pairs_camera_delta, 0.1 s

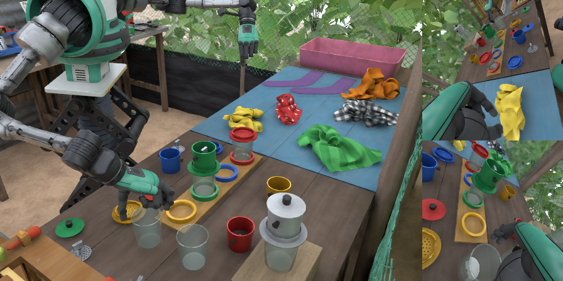R -152 158 811, 0 87 50, 90 -22 37, 84, tips 15 -2 125, 24 97 125, 6 96 126, -10 40 66, -21 39 59. L 122 -307 1370, 1 86 50, 6 -50 86, 5, tips 15 -32 124, 15 -61 125, 6 -44 74, -10 -40 66, -21 -39 60. Base. Camera 649, -1 -86 -51

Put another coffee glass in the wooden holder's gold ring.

R: position x=+2 y=+18 z=+10 rotation rx=-0.1 ry=+0.1 rz=-0.1 grip=-5 thumb thumb_x=+0 thumb_y=+2 thumb_z=+1 index index_x=+0 index_y=-2 index_z=+0 middle middle_x=+0 middle_y=-2 middle_z=+0 ring ring_x=+0 ring_y=+0 ring_z=+0 little little_x=+0 little_y=+0 little_z=+0 | L: position x=+0 y=+0 z=+0 grip=+1 thumb thumb_x=+0 thumb_y=+0 thumb_z=+0 index index_x=+0 index_y=-1 index_z=+0 middle middle_x=+0 middle_y=+0 middle_z=+0 ring ring_x=+0 ring_y=+0 ring_z=+0 little little_x=+0 little_y=+0 little_z=+0 | base forward=+0 left=+0 turn_left=+0.0
